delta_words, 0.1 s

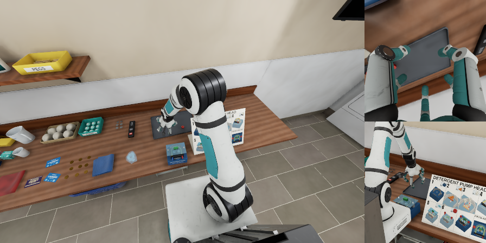R -124 732 581, -18 93 33, -43 -38 82, 99, tips 0 -62 147, 53 -17 147, 33 46 147, -33 44 147, -52 -17 147. Base. Camera 881, 0 76 65, 100 0 0

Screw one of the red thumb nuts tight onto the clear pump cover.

R left 11 away 41 tipaway 6 ccw 6 close 18t500508500i489503500m494491500r507491500l511504500 B500500500
